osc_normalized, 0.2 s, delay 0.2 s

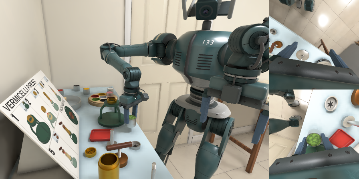R 369 -125 67, 0 0 -100, 98 20 0, 47. L 386 262 215, 0 0 -100, 0 100 0, 110. Base. Camera 798 358 417, -65 -70 -31, -74 67 4

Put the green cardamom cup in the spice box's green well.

[-0.019, -0.147, 0.234, 0.002, 0.008, -0.083, 0.32, 0.000, 0.000, 0.000, 0.000, 0.000, 0.000, -1.00, 0.000, 0.000, 0.000]
